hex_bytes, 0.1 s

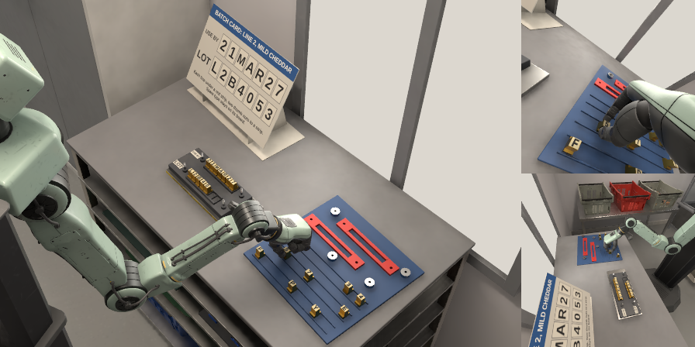R 66 1429 1054, 0 100 0, 84 0 55, 2, tips 19 40 149, 22 69 151, 8 52 90, -13 48 79. Camera 2249, 0 73 68, 100 0 0

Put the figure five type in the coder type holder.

800800800800800800FF88028387EF8037DA7EE8008008008007F37F3
